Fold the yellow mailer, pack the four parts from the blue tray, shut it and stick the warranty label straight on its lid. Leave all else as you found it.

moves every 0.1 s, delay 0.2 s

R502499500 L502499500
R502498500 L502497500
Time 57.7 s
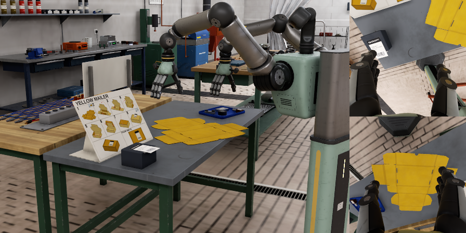C514 R564604795500600500424500435126t500425645i523574647m500574647r477574647e637519813 L493595722501600500576499565126t500576645i523426647m500426647r477426647e547507669

R501494500e498496499 L501493500e498495502
R501488500e498490499 L501488500e498489502
R502483500e498484499 L502483499e498484502
R502479499e499481499 L502479499e499481502
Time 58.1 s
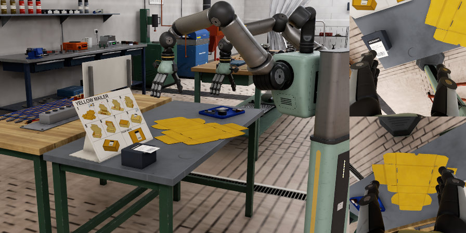C514 R564602795500600500424500435126t500425645i523574647m500574647r477574647e637518812 L493593722501600500576499565126t500576645i523426647m500426647r477426647e547506669

R502474500e499478498 L502474500e500478503
R502474500e499478498 L502473500e501477504
R502477500e498480499 L502476500e499479503
R502479500e498481499 L502479500e498480502
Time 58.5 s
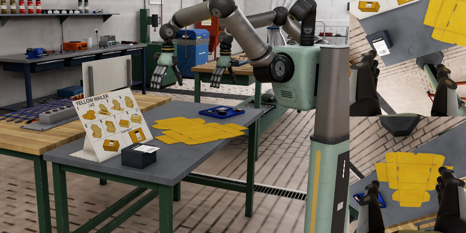C514 R564593795500600500424500435126t500425645i523574647m500574647r477574647e638510812 L493584722501600500576499565126t500576645i523426647m500426647r477426647e547497669

R501480500e498481499 L501480500e498480502
R501479500e498480499 L501479499e498480502
R502478499e498480499 L502477499e499479502
R502478499e499480499 L503477500e499479502
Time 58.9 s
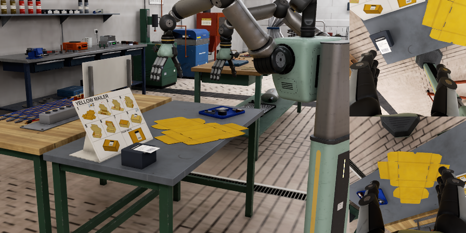C514 R564583795500600500424500435126t500425645i523574647m500574647r477574647e638500812 L492574722501600500576499565126t500576645i523426647m500426647r477426647e548488669

R502477500e499479499 L502477500e499479503
R502480500e498481499 L502480500e498481503
R502479500e498481499 L502479500e498481503
R502479500e498481499 L502479500e498480502
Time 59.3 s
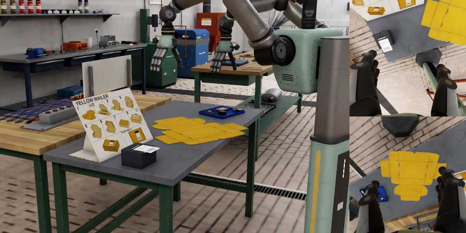C514 R565574795500600500424500435126t500425645i523574647m500574647r477574647e638491812 L493565722501600500576499565126t500576645i523426647m500426647r477426647e548479669

R502480500e498481499 L502479500e498480502
R502479500e498481499 L502478500e498480502
R502479500e498481499 L502479500e498481503
R502479499e498481499 L502479500e498480503
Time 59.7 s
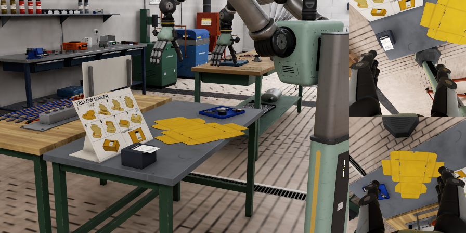C514 R564565795500600500424500435126t500425645i523574647m500574647r477574647e638482812 L493556722501600500576499565126t500576645i523426647m500426647r477426647e548470669

R502480499e498481499 L502479499e499480503
R502480500e498481499 L501479499e498480502
R502485500e497483501 L502484500e496483501
R502490500e497489501 L502490500e496488501
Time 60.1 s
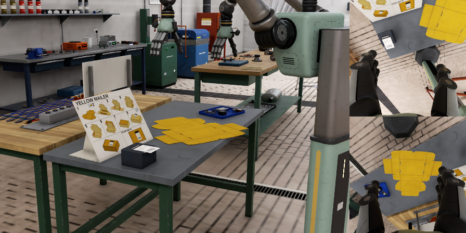C514 R564556795500600500424500435126t500425645i523574647m500574647r477574647e638473812 L493547722501600500576499565126t500576645i523426647m500426647r477426647e548461669

hold
hold
hold
hold
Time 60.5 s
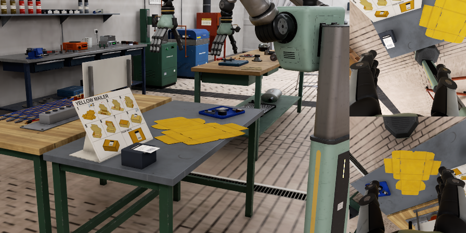C514 R565553795500600500424500435126t500425645i523574647m500574647r477574647e637468813 L493544722501600500576499565126t500576645i523426647m500426647r477426647e547455669

hold
B501500501
B506497509
R501499500 B517492524
B529487541
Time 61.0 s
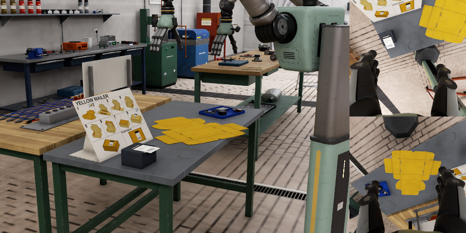C514 R564553795500600500424500435126t500425645i523574647m500574647r477574647e637468813 L493544722501600500576499565126t500576645i523426647m500426647r477426647e547456669

B538484553
B545482561
B548482565
B545482563
